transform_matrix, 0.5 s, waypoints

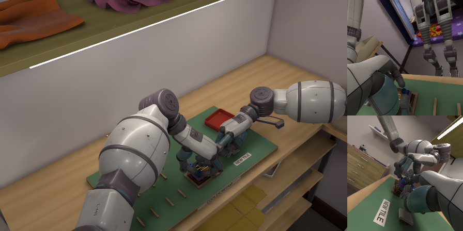R 619 -95 18, 0 60 -80, 2 80 60, 0, tips 44 95 117, 41 144 146, 8 49 80. L 584 28 63, 0 0 -100, 77 63 0, 10, tips 24 -37 133, 26 -79 135, 8 -54 93. Base. Camera 135 471 799, 61 -48 -63, -64 -77 -3
right matrix: -1.000 0.015 -0.001 0.619 0.012 0.801 0.599 -0.095 0.010 0.599 -0.801 0.018; gripper: 0.000; thumb: 0.044 0.095 0.117; index: 0.041 0.144 0.146; middle: 0.008 0.049 0.080
left matrix: -0.633 0.774 -0.005 0.584 0.774 0.633 0.001 0.028 0.004 -0.003 -1.000 0.063; gripper: 0.010; thumb: 0.024 -0.037 0.133; index: 0.026 -0.079 0.135; middle: 0.008 -0.054 0.093
base: 0.000 0.000 0.000

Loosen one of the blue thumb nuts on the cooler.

right matrix: -1.000 0.012 0.003 0.618 0.011 0.820 0.572 -0.094 0.004 0.572 -0.820 0.013; index: 0.040 0.124 0.153; middle: 0.007 0.049 0.080
left matrix: -0.633 0.774 -0.002 0.585 0.774 0.633 0.000 0.028 0.001 -0.002 -1.000 0.061; gripper: 0.003; thumb: 0.024 -0.042 0.133; index: 0.026 -0.075 0.135
